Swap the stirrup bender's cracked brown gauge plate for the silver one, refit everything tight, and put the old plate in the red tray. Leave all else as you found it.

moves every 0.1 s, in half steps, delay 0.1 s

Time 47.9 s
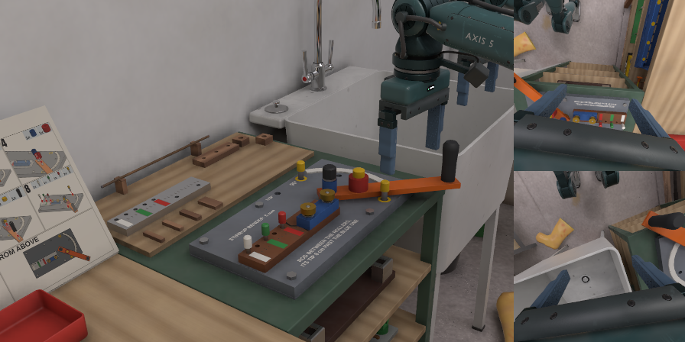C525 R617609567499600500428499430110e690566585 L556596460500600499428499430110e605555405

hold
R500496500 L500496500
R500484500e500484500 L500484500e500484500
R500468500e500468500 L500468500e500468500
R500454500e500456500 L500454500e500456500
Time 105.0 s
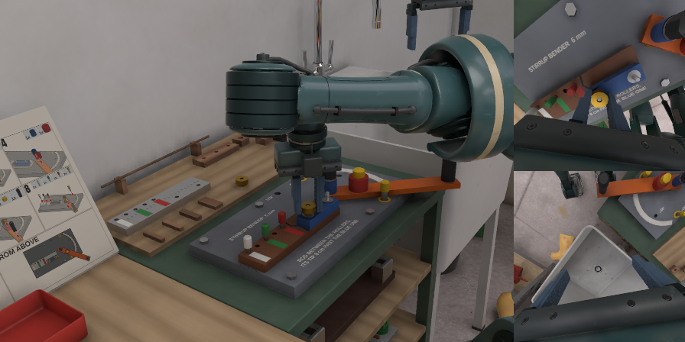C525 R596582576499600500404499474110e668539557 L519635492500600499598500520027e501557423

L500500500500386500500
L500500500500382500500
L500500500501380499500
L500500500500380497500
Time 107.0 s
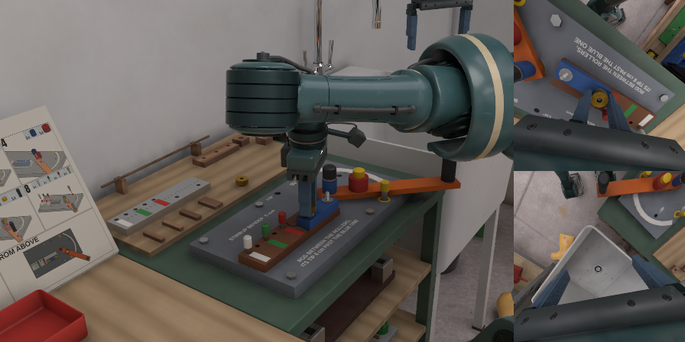C525 R596582576499600500404499474110e668539557 L518635492499600500480499402027e501557423

L503500500501380499500
L503500500501388499500
L501500499501428499500
hold
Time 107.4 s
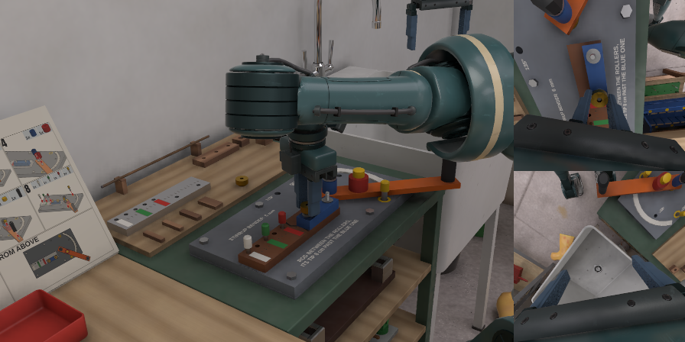C525 R595582576499600500404499474110e668539557 L519635492499600500552500415027e501558423

hold
hold
L503500500501500499510
L503500500501500499507
hold
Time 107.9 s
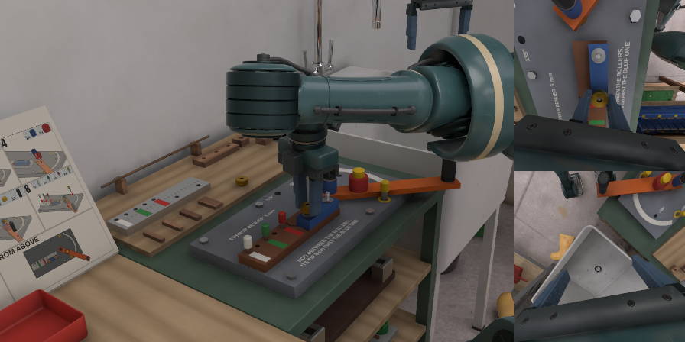C525 R595582576499600500404499474110e668539557 L519635492499600500562500422027e502557423

L499500501500502500500
L499500501500528500500
L500500500500572500500
L500500500501606501500
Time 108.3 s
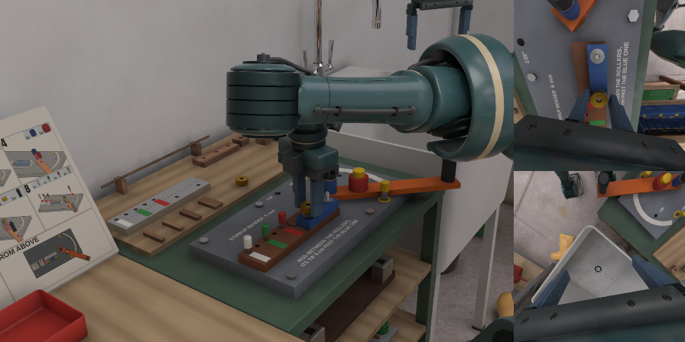C525 R596582576499600500404499474110e668539557 L519635492500600500556500417034e502557423

L500500500501616501500e501504499
L500500500501620501500
L500500500500620500500
L500500500499618501500
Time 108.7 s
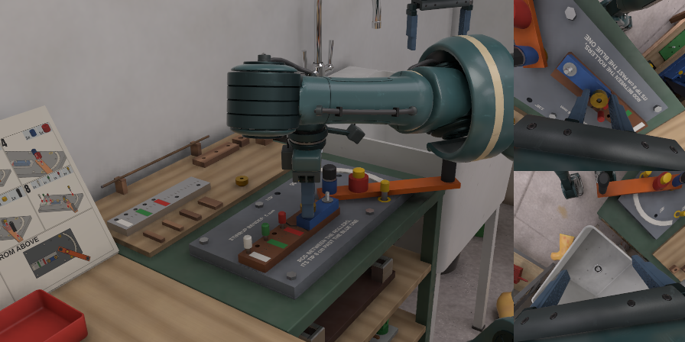C525 R596582576499600500404499474110e668540557 L519635492500600501478501402034e502557423

L500500500501620501500
L500500500501620501500e501500499
L500500500500618500500
L500500500499618501500
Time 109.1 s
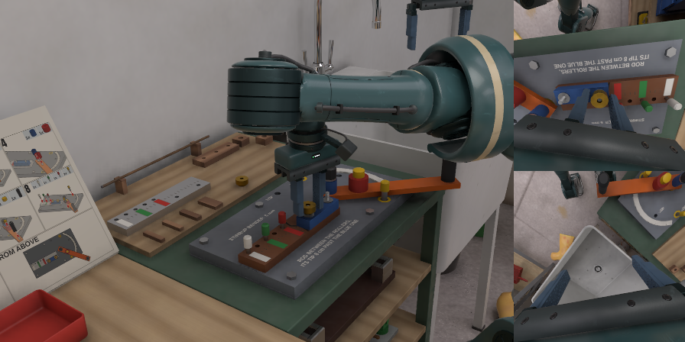C525 R596582576499600500404499474110e668540557 L519635492500600501411500454034e502557423

L500500500501620501500
L500500500501620501500e500504497
L500498500501620501500
L500500500499620501500
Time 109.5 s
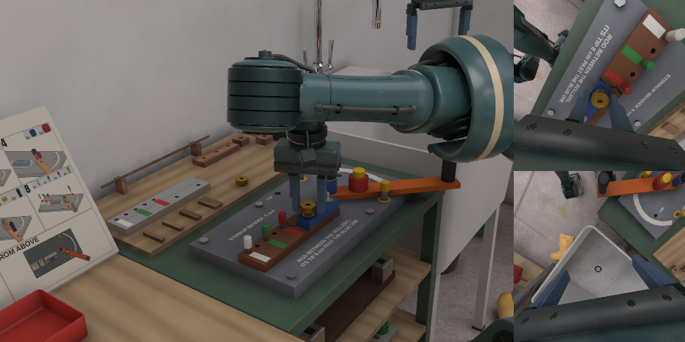C525 R596582576499600500404499474110e668540557 L519635492500600500407500538034e502557423

L500500500499620501500
L499500501501620501500
L500500500501618501500e500504497
L500500500500620500500
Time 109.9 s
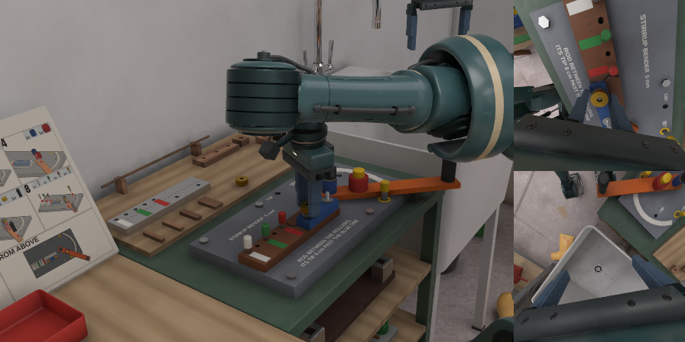C525 R596582576499600500404499474110e668540557 L519635492500600500469500595034e502557423

L500500500500620500500
L500500500500620500500
L500500500501620501500
L500500500501620501500
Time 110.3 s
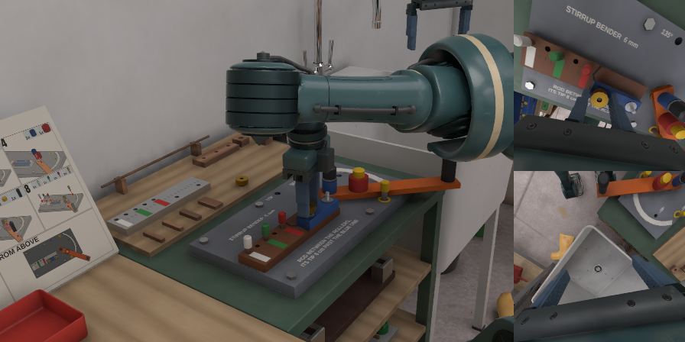C525 R596582576499600500404499474110e668539557 L519635492500600499554500584034e502557423

L500500500501620501500e501502499
L500500500500592500500
L500500500500548500500
L500500500500514500466
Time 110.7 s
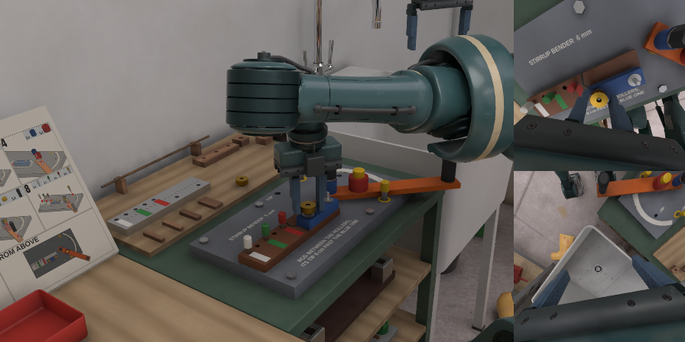C525 R596582576499600500404499474110e668540557 L519635492500600500598500520034e502557423

hold
hold
hold
L501500499500472500500
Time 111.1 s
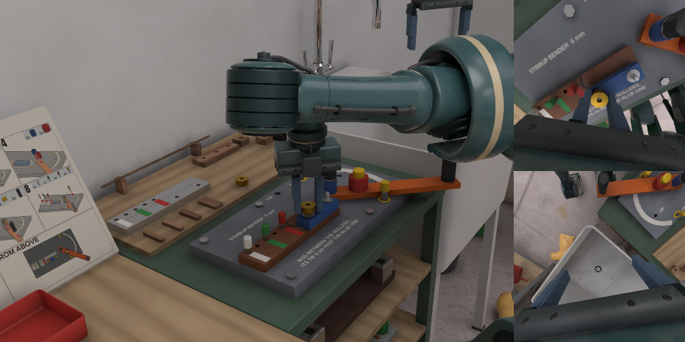C525 R595582576499600500404499474110e668540557 L519635492500600500599500513027e502557423

L501500499500426500500
L501500499499394499500
L501500499499382499500e499504499
L501500499499380499500
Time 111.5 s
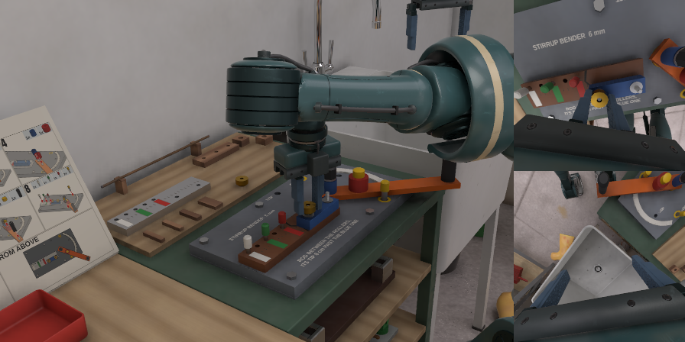C525 R595582576499600500404499474110e668540557 L519635492500600500583500555027e502556423

L501500499500382497500
L501500499500380497500
L501500499500380497500
L501500499500380497500e501506496
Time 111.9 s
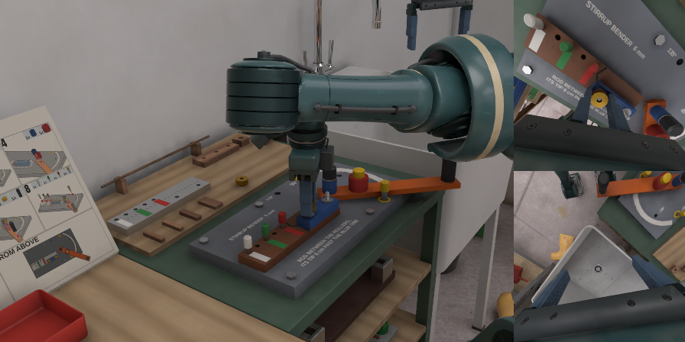C525 R596582576499600500404499474110e668539557 L519635492500600500511500599027e502557423

L501500499500380497500
L501500499500380497500
L501500499499380499500
L501500499499380499500
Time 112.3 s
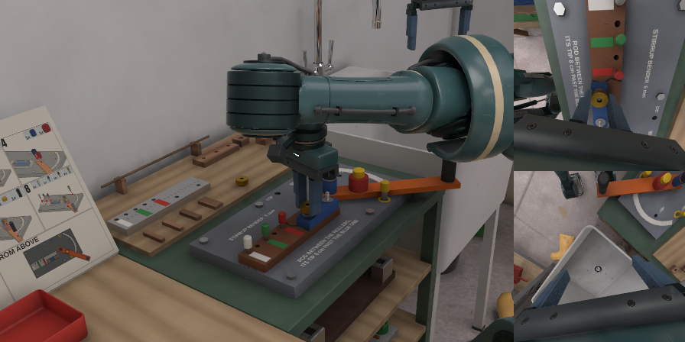C525 R596582576499600500404499474110e668540557 L519635492500600500431500573027e502557423

L501500499500380497500
L501500499500380497500e501504499
L501500499500380497500
L501500499500382497500
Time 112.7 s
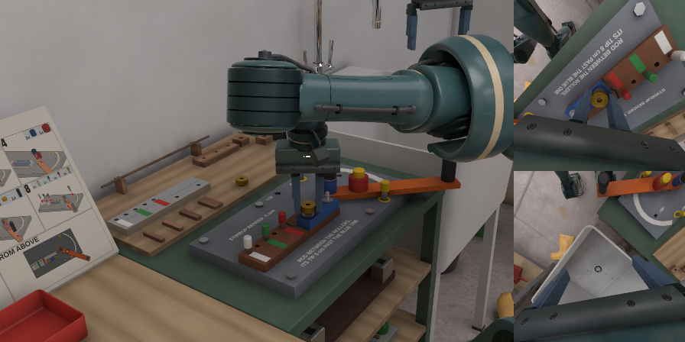C525 R596582576499600500404499474110e668540557 L519635492499600500400499493027e502557423

L501500499500382497500
L500500500500380497500
L500500500500380497500e500502497
L500500500500380497500
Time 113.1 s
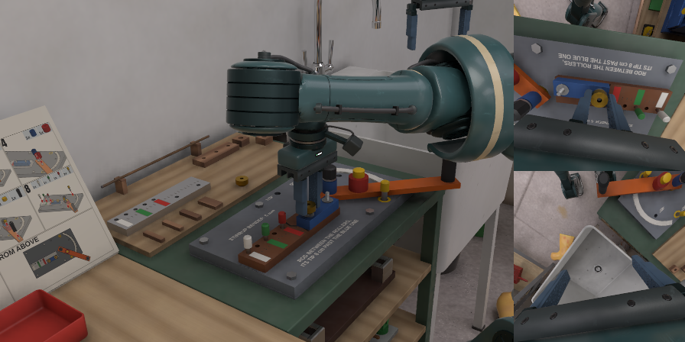C525 R596582576499600500404499474110e668540557 L519635492499600500440499420027e502557423

L500500500500380497500
L501500499501380499500e501502496
L501500499501380499500
L500500500501408499500
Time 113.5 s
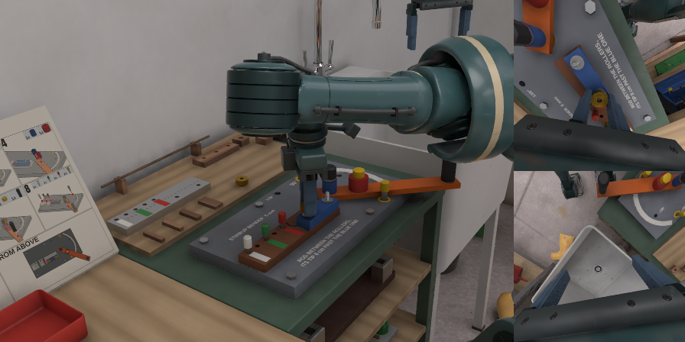C525 R596582576499600500404499474110e668540557 L519634492499600499524500403027e502558423

L500500500501452499500
hold
hold
L501500499500500500510
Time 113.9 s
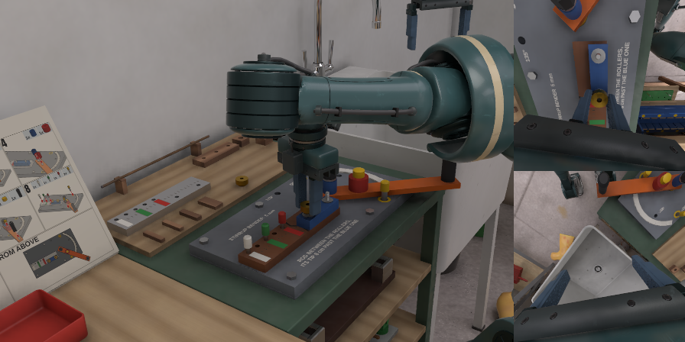C525 R596582576499600500404499474110e668540557 L519634492500600500562500421027e502557423

L501500499500500500507
hold
hold
L499500501501508499500
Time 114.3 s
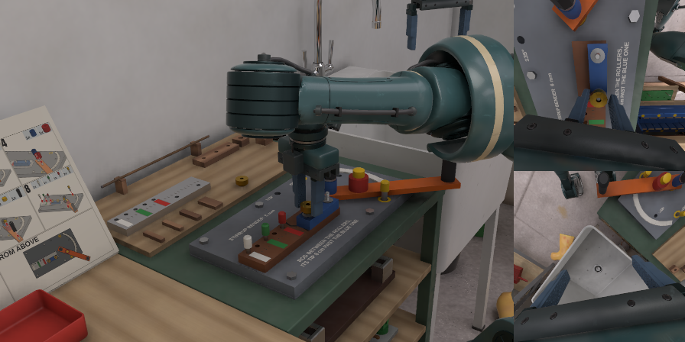C525 R596582576499600500404499474110e668540557 L519634492500600500562500421034e502557423

L499500501500548500500
L500500500501592501500
L500500500501616501500
L500500500501620501500e501502499
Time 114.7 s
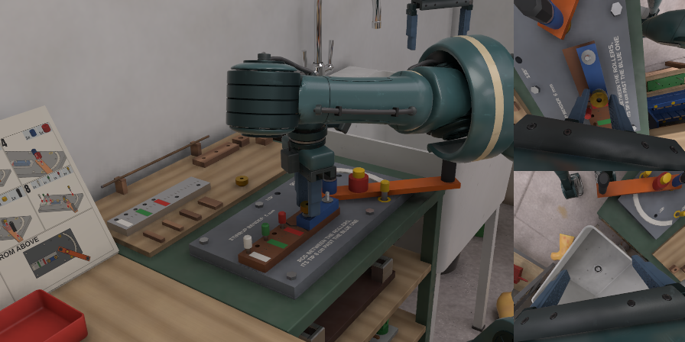C525 R596582576499600500404499474110e668540557 L519635492500600500532500405034e502557423

L500500500500618500500
L500500500500620500500
L500500500501618501500
L500500500501620501500e500504500
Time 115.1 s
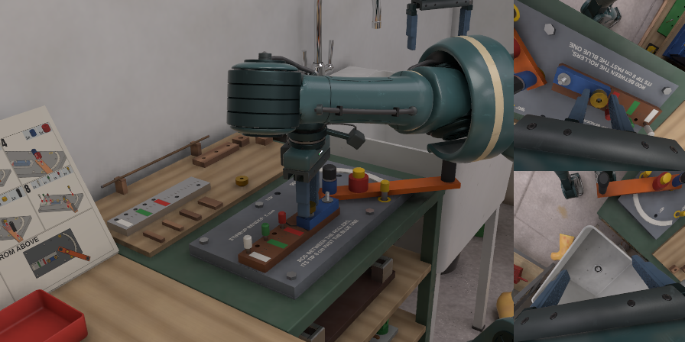C525 R596582576499600500404499474110e668540557 L519634492500600500458500409034e502557423

L500500500499620501500
L500500500499620501500
L500500500501618501500
L500500500501620501500
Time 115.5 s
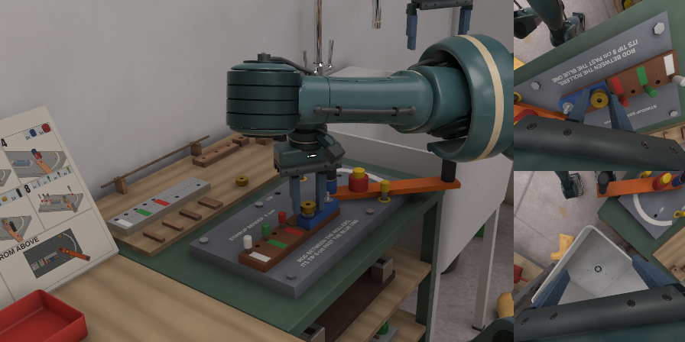C525 R595582576499600500404499474110e668539557 L519635492500600500401500485034e502557423

L500500500500620500500e499506499
L500500500500618500500
L500500500501620501500
L500500500501620501500
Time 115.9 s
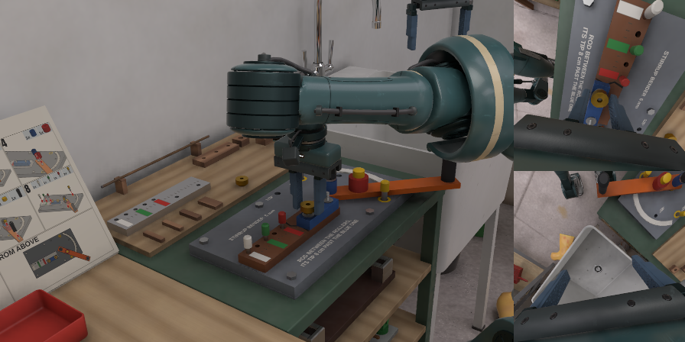C525 R595582576499600500404499474110e668540557 L519634492501600500425500566034e502557423

L500500500501620501500
L500500500500620500500
L500500500499620501500e497502503
L500500500501618501500
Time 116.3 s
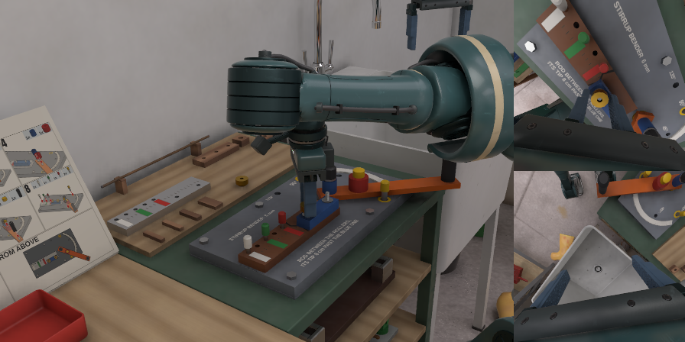C525 R596582576499600500404499474110e668540557 L519634492501600500503500600034e502556423

L500500500501620501500
L500500500501620501500e500504500
L500500500501618501500
L500500500500610500500
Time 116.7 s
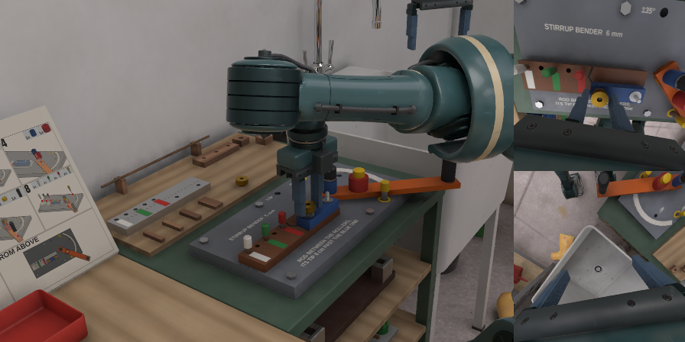C525 R596582576499600500404499474110e668540557 L519635492500600500578500562034e502557423

L500500500500570500500
L500500500500528500466
hold
L500500500
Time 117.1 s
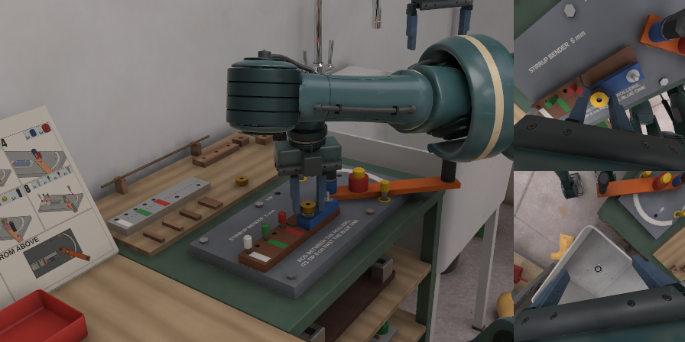C525 R596582576499600500404499474110e668540557 L519634492500600500599500514030e502557423

hold
L500500500500490500500
L500500500500450500500
L500500500500408500500
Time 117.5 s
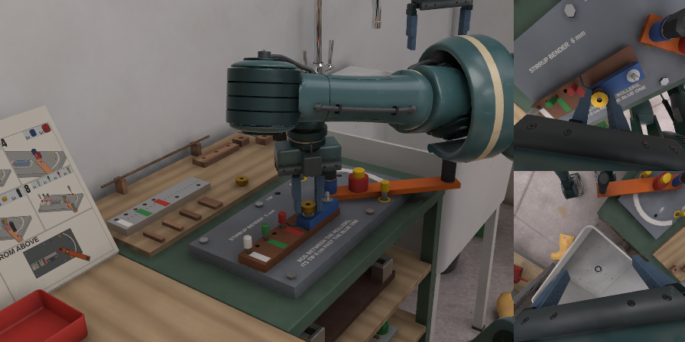C525 R596582576499600500404499474110e668540557 L519635492500600500599500516027e502557423

L500498500499386499500e499508499
L500498500499382499500
L500498500499380499500
L500498500499380499500
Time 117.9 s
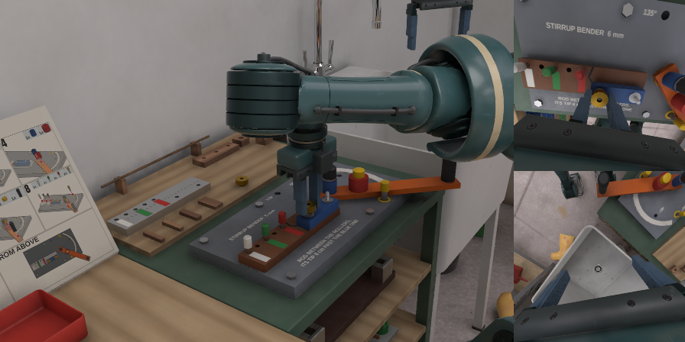C525 R595582576499600500404499474110e668539557 L519634492500600500561500579027e502557423

L500498500500380500500
L500498500500382500500
L500498500500380497500e501504496
L500498500500378497500
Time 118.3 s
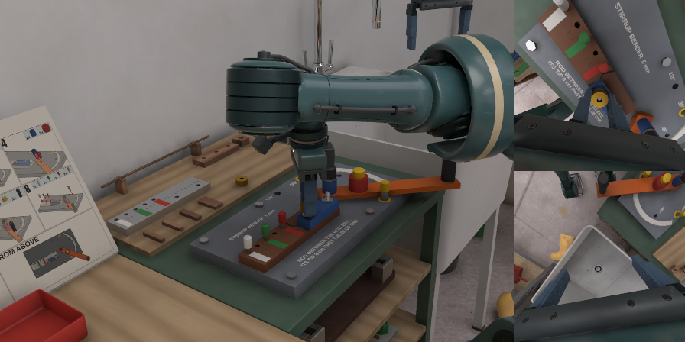C525 R595582576499600500404499474110e668539557 L519634492500600500479500598027e502557423

L500498500499380499500
L501496499499380499500
L501496499499380499500
L501496499499380499500e500502494
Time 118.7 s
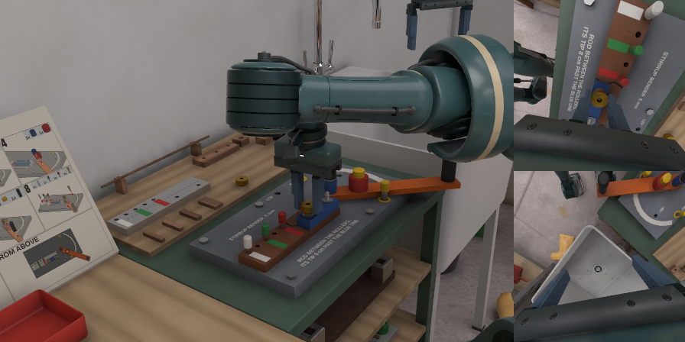C525 R595582576499600500404499474110e668540557 L519634492500600500411500547027e502557423

L501496499500380497500
L501496499500382497500
L501496499500380497500
L501496499500378497500
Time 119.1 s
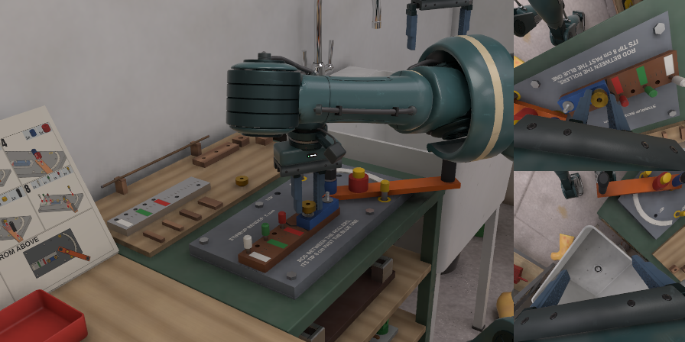C525 R595582576499600500404499474110e668540557 L519634492499600500407500463027e502557423

L501496499500378497500e501504496
L501494499500382497500
L501494499500380497500
L501494499501380499500
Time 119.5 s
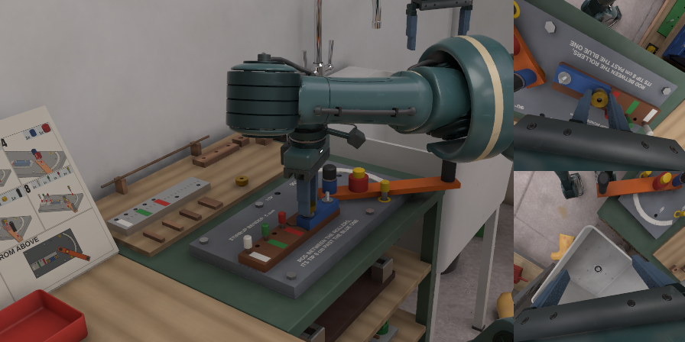C525 R595582576499600500404499474110e668540557 L518634492499600500470500405027e502557423

L500498500501380499500
L500500500499390499500e499504499
L500500500499430499500
L501500501500474500500
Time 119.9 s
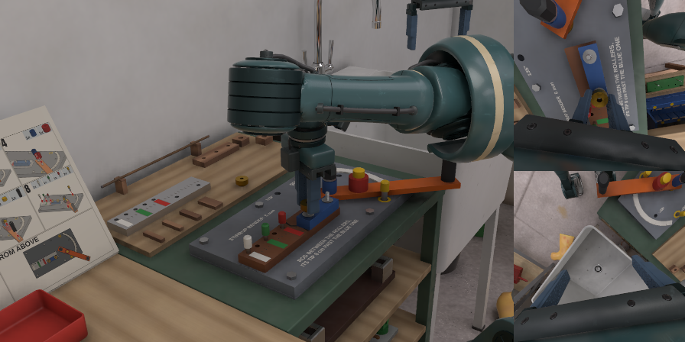C525 R595582576499600500404499474110e668540557 L519634492500600500552500415027e502557423

hold
hold
L501480499
L500462500500502500500
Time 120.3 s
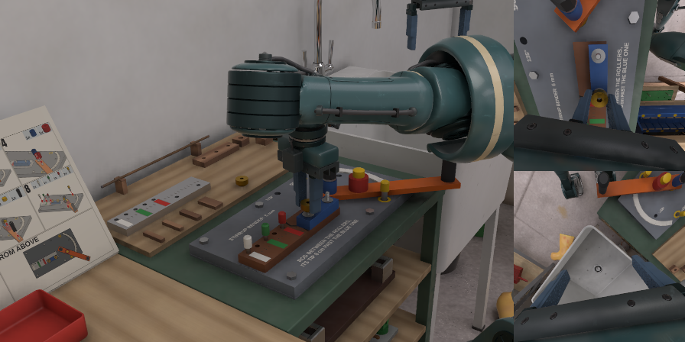C525 R596582576499600500404499474110e668540557 L519634492500600500562500421027e502557423

L493464507500514500500
L486480517500528500500
L474498533500544500500
L460508550500554500500
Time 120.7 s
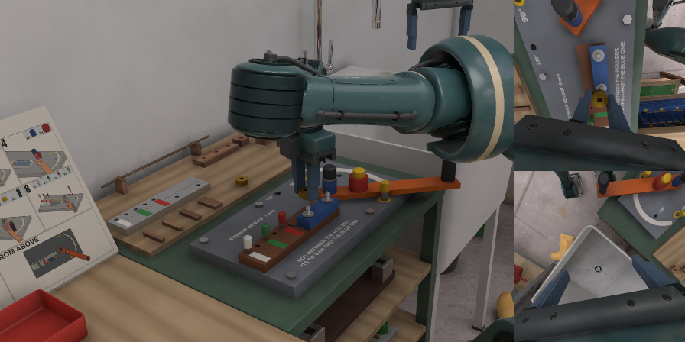C525 R596582576499600500404499474110e668540557 L517627494500600500553500415027e502557422

L447516566501568501500
L440518576501578501500
L437518576501580501500
L436518580501582501500
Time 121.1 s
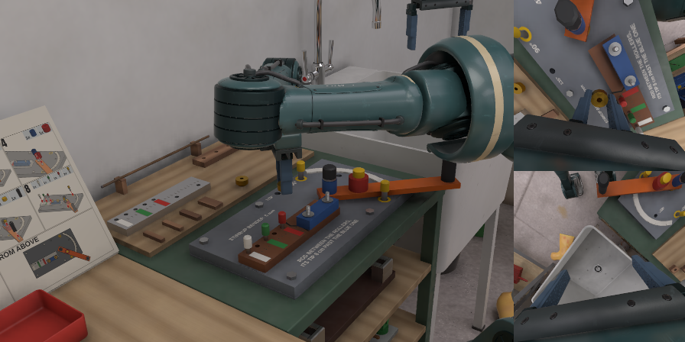C525 R595582576499600500404499474110e668540557 L507630506500600500509500400027e496565433

L436518580501582501500
L438518579500582503500
L435518579503584503500
L437518576503582503500e500540575
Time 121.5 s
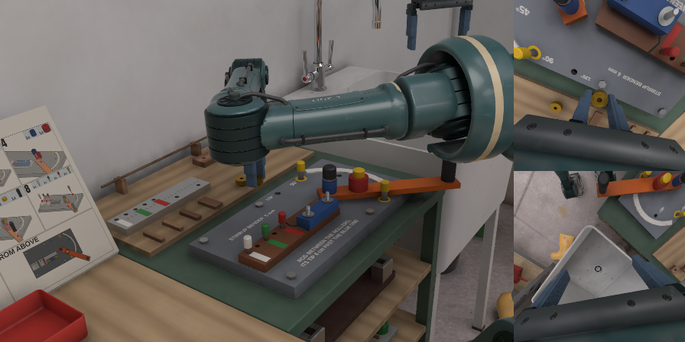C525 R596582576499600500404499474110e668540557 L495634521501600500458500409027e492577448

L446518567501574501500e502526569
L454520559500566503500e507526562
L467534543501562504500e506522545
L479546524501558501500e506518525
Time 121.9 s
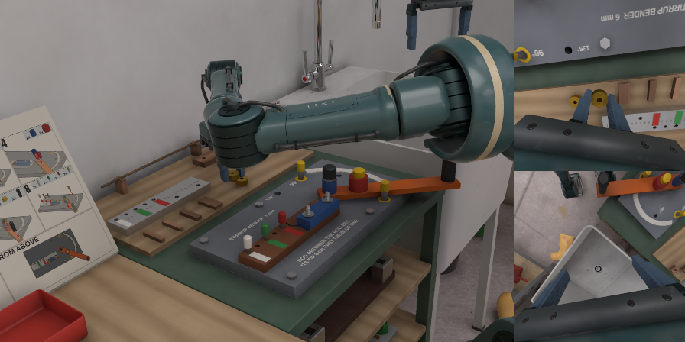C525 R596582576499600500404499474110e668540557 L481638537501600500413501451027e493585463

L489542511501538501500
L496532504
L500522500
L501514499
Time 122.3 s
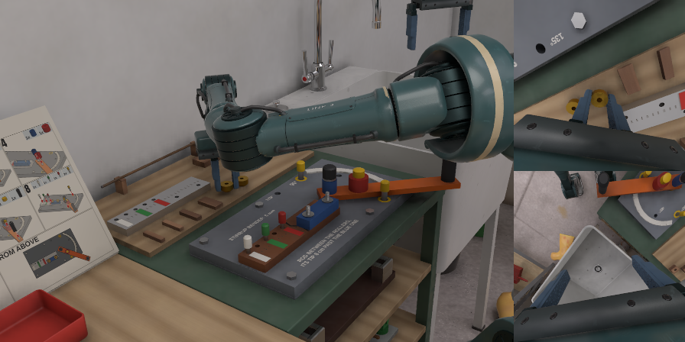C525 R596582576499600500404499474110e668540557 L478647540500600500403500477027e493588467

L500508500
L500504500
hold
hold
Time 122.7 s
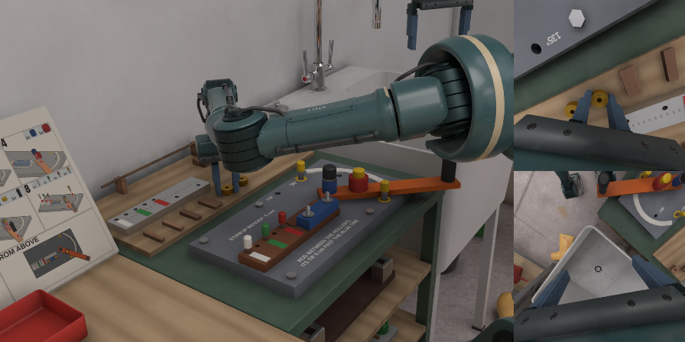C525 R596582576499600500404499474110e668540557 L478649540500600500403500477027e494588467

L500504500500500500511
hold
hold
hold
L500490500
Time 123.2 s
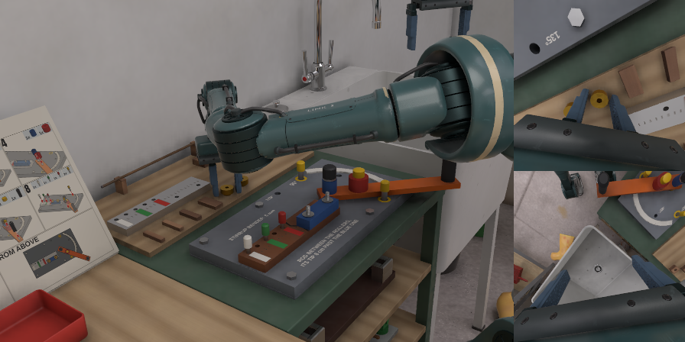C525 R595582576499600500404499474110e668540557 L478649540500600500403500477038e494589467

L500472500
L501450496500506500500
L501432490499518501500
L502430472494528503500
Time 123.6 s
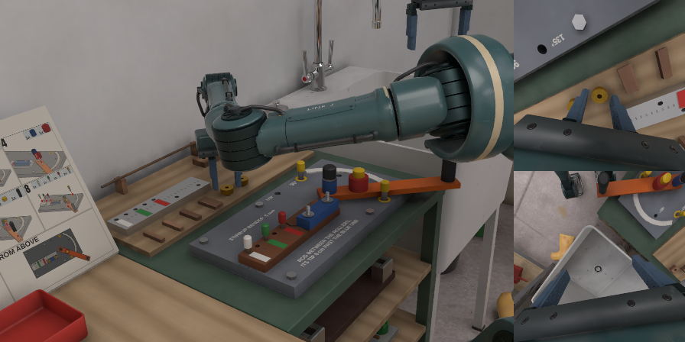C525 R595582576499600500404499474110e668540557 L478644540500600500402500479038e493587466

L508444449492532506500
L512466425487532507487
L513482406483530509500
L515492398482530510500
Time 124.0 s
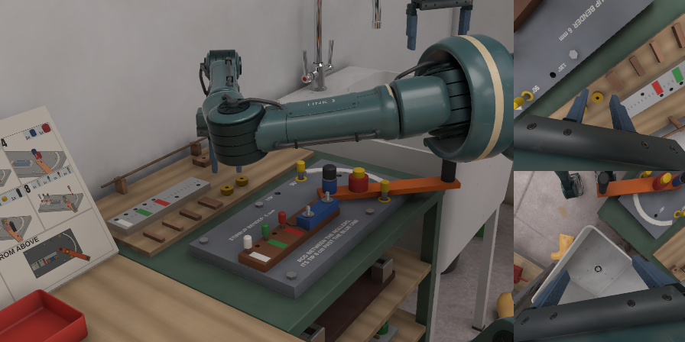C525 R596582576499600500404499474110e668540557 L480632532497600496400497498038e492581459

L518494392480532509500
L518494389479534507500
L517492391477532506500
L517492391476530507500
